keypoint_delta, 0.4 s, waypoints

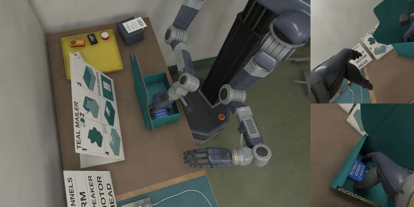R 88 1039 449, 0 100 0, -96 0 -27, 78, tips 15 0 124, 24 93 126, 7 93 125, -10 40 59, -22 40 54. L 219 919 204, -65 76 -1, 76 65 2, 96, tips 15 12 123, 21 -106 124, 4 -106 125, -13 -107 122, -28 -104 102. Base. Camera 1058, 6 90 43, 100 -6 0

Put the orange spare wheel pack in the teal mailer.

R502420507504499501495499499t500500500i500500500m500501500r500500506l501499504 L500500500500500500500500500 B500500500
